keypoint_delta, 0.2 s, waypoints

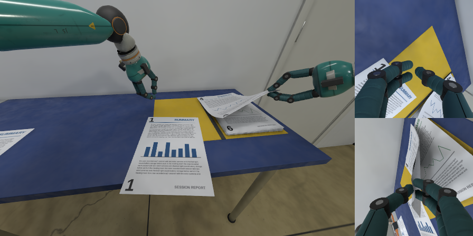R 323 152 374, -58 53 62, 37 85 -38, 0, tips 0 -8 147, 12 6 148, -12 6 148. L -101 192 449, 24 90 36, 48 -43 77, 3, tips 0 11 145, 12 -10 147, -12 -10 147. Base. Head 0 35. Camera 1037, 0 57 82, 100 0 0

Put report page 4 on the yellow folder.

R516535490506516492507514490t500507497i500495499m500493497 L500500500502498503498502497t500500500i500500500m500500500 B500500500
